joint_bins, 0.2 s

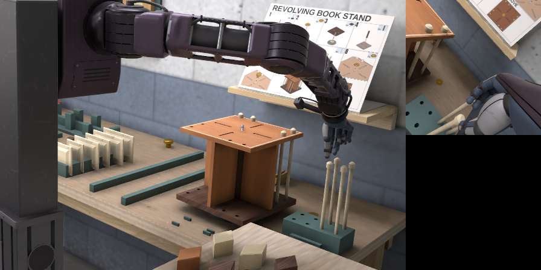R joints 91 55 -118 74 100 -27 -2, 593 -319 258, 0 0 -100, 95 31 0, 26, tips 13 20 105, 20 59 105, 6 59 105, -8 34 55, -18 33 50. Torso joints 788. Base. Camera -661 -1161 696, 67 70 -27, 73 -68 6

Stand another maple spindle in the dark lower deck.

124 127 130 124 131 130 123 82 128 128 128 128 128 128 128 128 128 128 128 128 128 128 128 128 128 128 128
